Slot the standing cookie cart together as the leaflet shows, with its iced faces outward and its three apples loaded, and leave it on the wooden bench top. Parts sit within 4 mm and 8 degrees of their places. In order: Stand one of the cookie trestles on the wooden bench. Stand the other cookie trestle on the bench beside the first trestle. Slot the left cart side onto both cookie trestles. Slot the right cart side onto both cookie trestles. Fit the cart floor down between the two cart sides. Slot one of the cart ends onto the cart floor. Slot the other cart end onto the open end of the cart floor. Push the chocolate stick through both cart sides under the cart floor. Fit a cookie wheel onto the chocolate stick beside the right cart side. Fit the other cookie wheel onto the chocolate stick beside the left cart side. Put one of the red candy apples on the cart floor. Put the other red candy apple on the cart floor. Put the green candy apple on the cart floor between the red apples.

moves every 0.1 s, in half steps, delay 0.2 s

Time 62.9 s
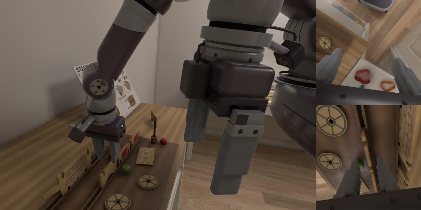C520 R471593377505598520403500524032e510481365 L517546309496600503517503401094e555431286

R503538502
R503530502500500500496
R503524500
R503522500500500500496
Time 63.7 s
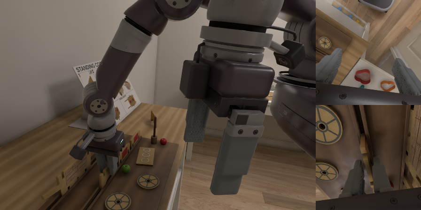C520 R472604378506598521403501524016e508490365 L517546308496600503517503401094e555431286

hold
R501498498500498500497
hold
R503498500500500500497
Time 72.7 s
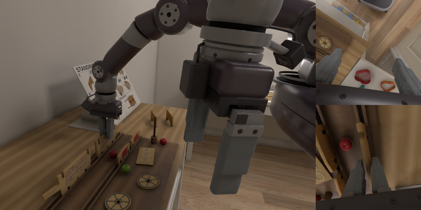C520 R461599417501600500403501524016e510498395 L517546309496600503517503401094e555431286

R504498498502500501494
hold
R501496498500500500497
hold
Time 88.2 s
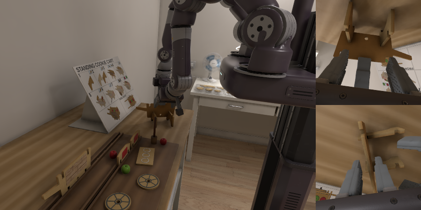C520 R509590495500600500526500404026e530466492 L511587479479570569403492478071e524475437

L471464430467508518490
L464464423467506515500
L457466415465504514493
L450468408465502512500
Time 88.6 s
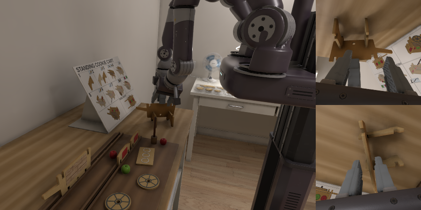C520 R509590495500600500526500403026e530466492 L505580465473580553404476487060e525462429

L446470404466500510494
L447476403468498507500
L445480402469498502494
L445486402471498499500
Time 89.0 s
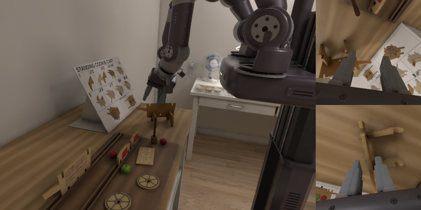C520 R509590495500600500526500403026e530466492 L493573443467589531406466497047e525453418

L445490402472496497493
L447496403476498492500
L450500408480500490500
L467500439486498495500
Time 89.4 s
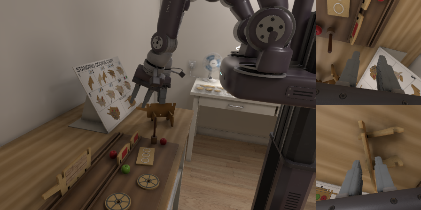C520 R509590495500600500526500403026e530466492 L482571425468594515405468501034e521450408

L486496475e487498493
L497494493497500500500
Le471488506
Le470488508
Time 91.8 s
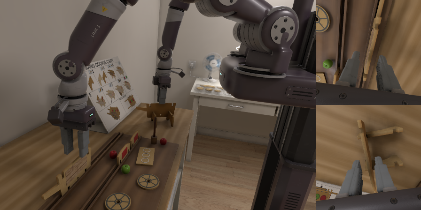C520 R509590495500600500526500404026e531466492 L451589374500600500403500523034e494476381

hold
hold
hold
L504496501
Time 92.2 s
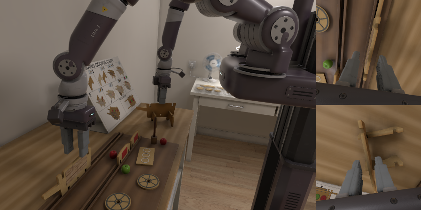C520 R509590495500600500526500404026e531466492 L450589374500600500403500524034e494477381

R503498502
hold
R503498502
hold
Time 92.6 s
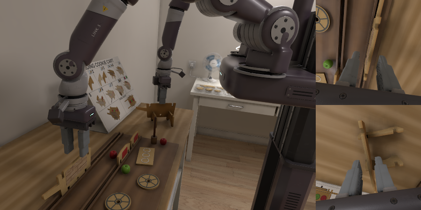C520 R509590495500600500526500403026e531466492 L450589374500600500403500524034e495476381

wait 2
L496516502500500500494
L490534503500502500500
L493536503500502500494
L499530502
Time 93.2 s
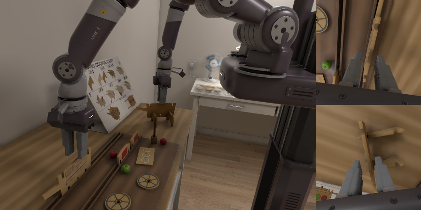C520 R509590495500600500526500403026e531466493 L449592374500600500403500525028e493480381

L503528500499500502495
L504524501
L502512501
L502502501
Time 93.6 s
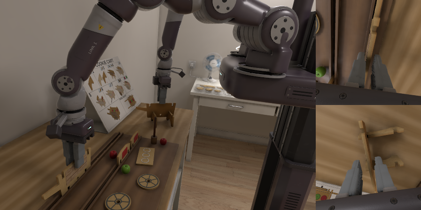C520 R509590495500600500526500403026e531466493 L449599374500600500403500525016e492486381

hold
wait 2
L502498501500500500494
hold
hold
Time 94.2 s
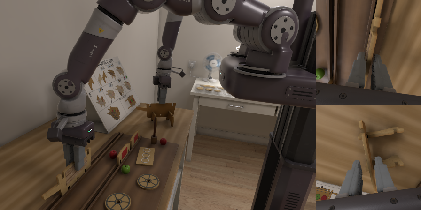C520 R509590495500600500526500403026e531466493 L449600374500600500403500525016e492487381

L502498501500500500497
hold
L502498501500500500497
hold
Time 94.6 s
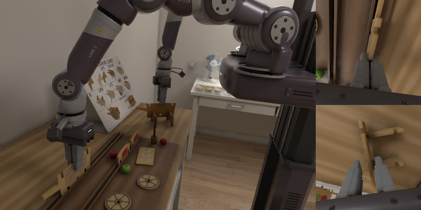C520 R509590495500600500526500403026e531466493 L449600374501600500403500525007e492487381

hold
L503498500502500501504
hold
hold
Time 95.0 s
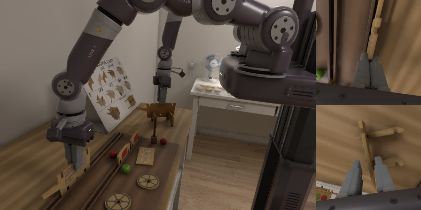C520 R509590495500600500526500403026e531466493 L449600374500600500403500525006e492487381

L503498502
hold
hold
L502498501500500500500
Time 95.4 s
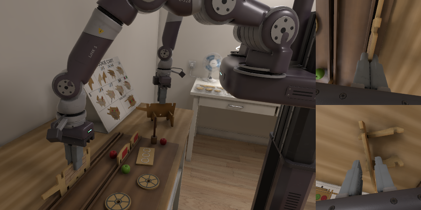C520 R509590495500600500526500403026e531466493 L449600374500600500403500525006e492487381

hold
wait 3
L503496502
hold
hold
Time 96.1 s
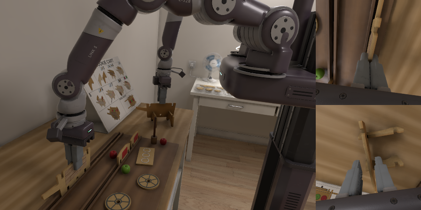C520 R509590495500600500526500403026e531466493 L449600374500600500403500525006e492487381

hold
R502494501496488502500 L505474506
R502490501492478504505 L514450515500502500500
R502488501491470506500 L529436535500506497500
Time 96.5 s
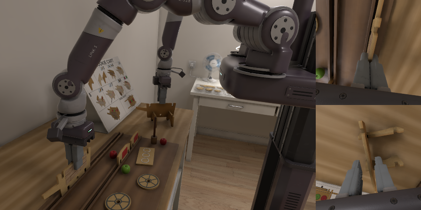C520 R509590495500600499530499404026e531466493 L449598375500600501403500525006e492485381

R500488503490466507508 L543430553501510496500
R500488503488464506500 L551432566499514494500
R500490503488464506508 L554436573499516494500
R499492502490462507500 L556444577502518494500
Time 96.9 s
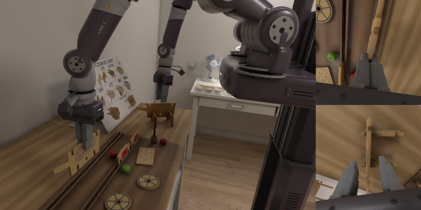C520 R509587495497600491551494414039e535465496 L457584385502600500405502531006e497469388

R499492502490462507508 L557452578502518494500
R502492501490464507500 L559460579501520496500
R502494501490464507508 L559464582501522496500
R502494501488464506500 L561470583501524496500
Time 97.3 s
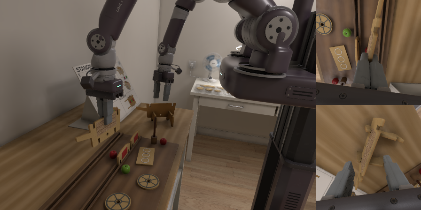C520 R508586495495598480575491435063e539466499 L470573403505600499411504546006e504457398

R502496501489466505507 L561476586501528496500
R502496501490464507500 L560482588500530497500
R502498501490464507500 L560488588500530497500
R502498501490464507500 L559494589501530498500
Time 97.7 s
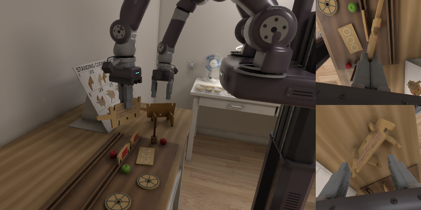C520 R508585496497596471590490458070e541468502 L482568422506600497422506563006e512450410

R503498500488464506500 L556498590501532498500
R504500498488464506500 L556506590501532498500
R502500497491466506500 L555510591503532500500
R502500497491466506500 L552516592504532501500
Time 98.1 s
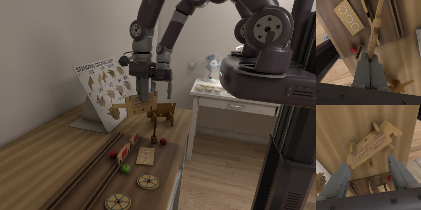C520 R508585496501593463598492482070e540471505 L492568438505600495437507577006e518449423

R502500497490466507500 L551522591503530502500
R505502496488464506500 L548528591503530502500
R504500495490466507500 L545532591503528502500
R504500495491472506500 L542538589506526502500
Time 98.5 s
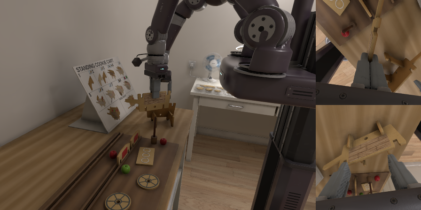C520 R509586495507590457600496509070e539475506 L503573458503600496456505590006e525454437

R505502494493476503500 L541542584508524503500
R504500495496486502500 L533540568506518502500
L525534550505514504500
L515518528
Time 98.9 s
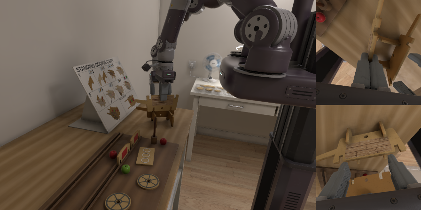C520 R509586495512588454597500526070e537477507 L511582476501600498471502596006e530462449

hold
L503500500501500498500
hold
hold
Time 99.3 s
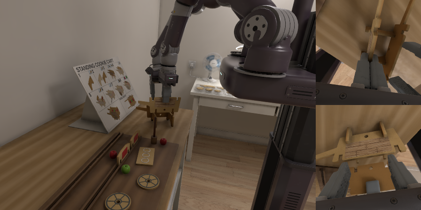C520 R509586495512588454597500526070e537477507 L513584479500600500475500597006e531465451

hold
hold
R501498496 L501498496
L502498494
R501498496
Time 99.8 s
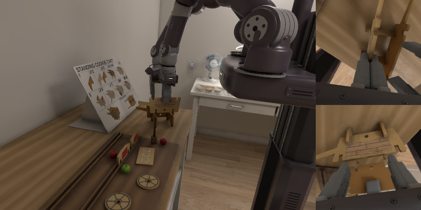C520 R509586495512588454597500526070e537477507 L512584479500600500474500597006e531465451

hold
hold
R505504489 L501504498
R509508484503502500500 L503510500500502500500
R508510486 L503514500
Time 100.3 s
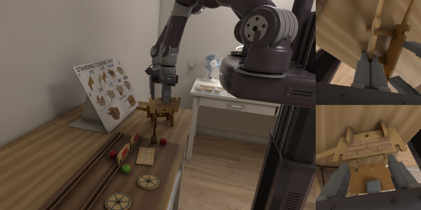C520 R509586494512588454597500526070e537477507 L513584479500600500474500597006e531465451

R505510489 L504512501502502501500
R505512494 L503506500
R502510497
L501498498
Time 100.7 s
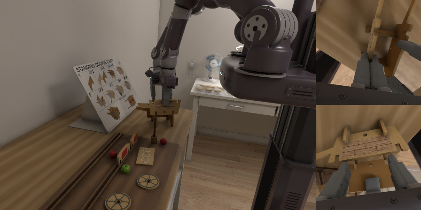C520 R510589492512588455597499525070e537479505 L513587480500600500476500597006e530467452

R502504497
hold
hold
R502504497 L501504498501500498500
R502506497 L502512497
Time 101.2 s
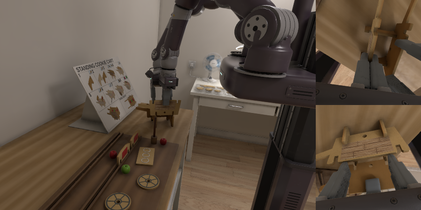C520 R510590492512588455597500525070e537479506 L513588480500600500476500597006e530467452

L501516496
L500516497
R502506497 L500516500
L500516500
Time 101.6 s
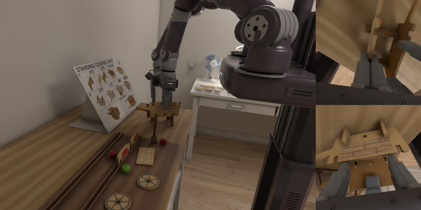C520 R510590492512588455597500525070e536479506 L513591479501600500476500597006e529470453

L501516498
L501520498
L501518498
L500514500
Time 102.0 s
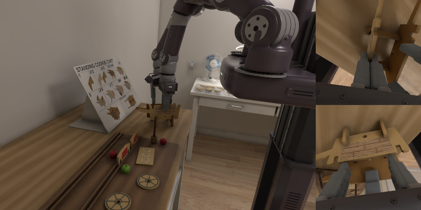C520 R510590492512589455597500525070e536479506 L513594479500600500476500597006e529474454

L498512499
L500512497
hold
hold
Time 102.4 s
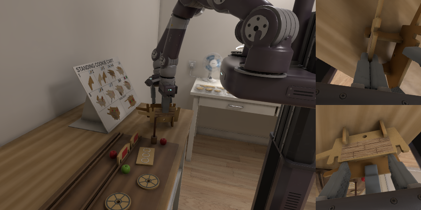C520 R510590492512589455597500525070e536479506 L513597480500600500476500597006e528475455

L495506496
L491506496
L491506496
hold
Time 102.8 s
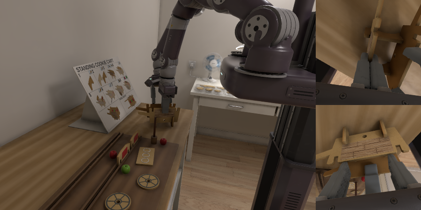C520 R510590492512589455597500525070e536479506 L513597479501600500476500597006e528476455

L501506498
L504506501
L506506499
hold
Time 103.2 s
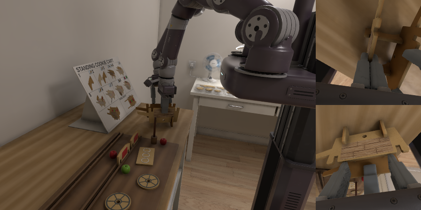C520 R510590492512589455597500525070e536479506 L512597479501600500476500597006e528476455

hold
L500506497
L494506495
L492506497
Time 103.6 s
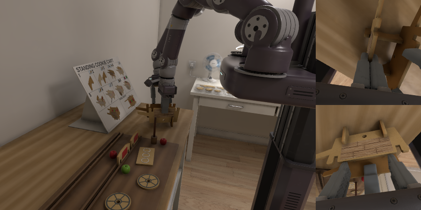C520 R510590492512589455597500525070e536479506 L513597479501600501476500597006e528476455

hold
L501506498
L507506500
hold
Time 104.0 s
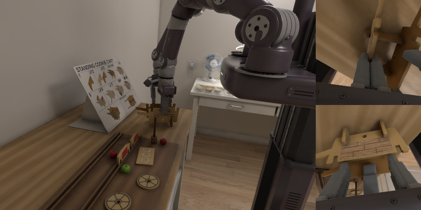C520 R510590492512589455597500525070e536479506 L512597479501600500476500597006e528476455

hold
hold
L506506499500500500520
hold
hold
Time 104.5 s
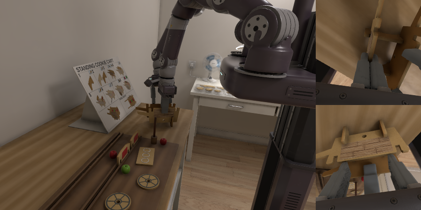C520 R510590492512589455597500525070e536479506 L512597480500600500476500597006e528476455

hold
hold
hold
R502498497
R503488500
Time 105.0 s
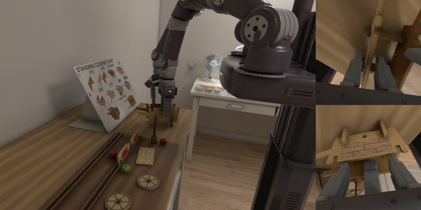C520 R510590492512588455597500525070e536479506 L513598480501600500476500597026e528476455

R502484501
R500488500
hold
R502498497
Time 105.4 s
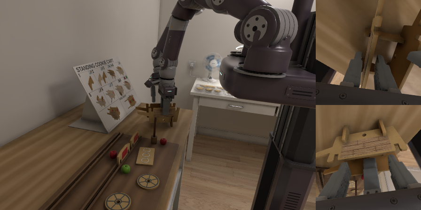C520 R510588492512588455597500525070e537477506 L513598480501600500476500597026e528476455

hold
R500490503 L500484497
R499476509 L501460496
R498468513 L501448478502494501507
R498466513 L499454450503482502500
